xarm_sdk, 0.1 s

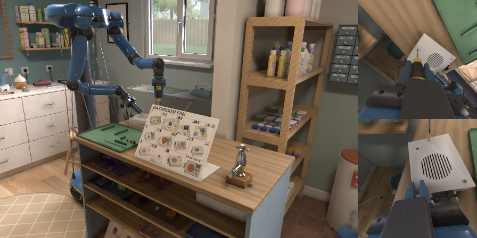R 405 -93 74, 76 -4 -65, -5 -100 0, 14. L 582 -168 223, 0 0 -100, -94 -35 0, 33. Base. Camera 1185 -1917 639, -24 92 -30, 97 26 2
right.set_servo_cartesian([404.8, -93.4, 74.2, -179.7, -49.1, -3.1])
right.set_gripper_position(130)
left.set_servo_cartesian([582.4, -168.1, 223.3, -179.9, 0.0, -69.4])
left.set_gripper_position(295)
base.move(0.0, 0.0, 0.0)

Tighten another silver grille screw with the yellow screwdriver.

right.set_servo_cartesian([404.9, -94.4, 71.0, -179.9, -48.8, -3.1])
left.set_servo_cartesian([582.8, -166.8, 218.0, -179.9, 0.0, -69.4])
left.set_gripper_position(0)
base.move(0.0, -0.2, 0.0)
